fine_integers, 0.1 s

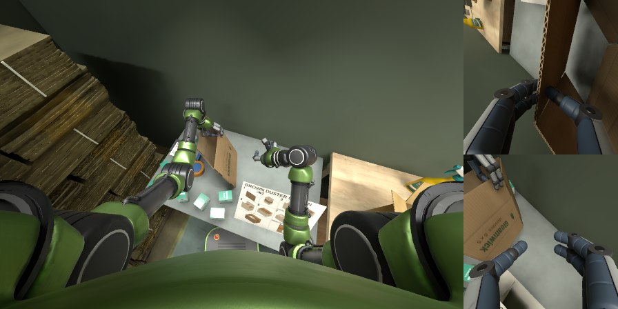R 483 -145 427, 73 11 -67, 43 -85 32, 40, tips 0 -29 146, 12 28 146, -12 28 147. L 652 65 319, -3 -70 -71, 2 71 -70, 0, tips 0 14 143, 12 -1 145, -12 -2 145. Base. Head 0 60. Camera 101 0 1041, 50 0 -87, 0 -100 0
48309,-14466,42677,26435,8214,12135,4018,0,-2937,14578,1152,2820,14628,-1152,2762,14667,65222,6521,31941,-517,-28884,11840,0,0,1429,14347,1152,-136,14525,-1151,-166,14549,0,0,0,16,10455

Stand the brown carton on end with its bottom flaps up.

48316,-14467,42678,26439,8216,12138,4030,0,-2944,14574,1151,2830,14622,-1151,2773,14661,64996,1401,30531,-517,-28907,11930,0,0,628,14094,1151,778,14055,-1152,916,13957,-12,-18,-2,16,10450
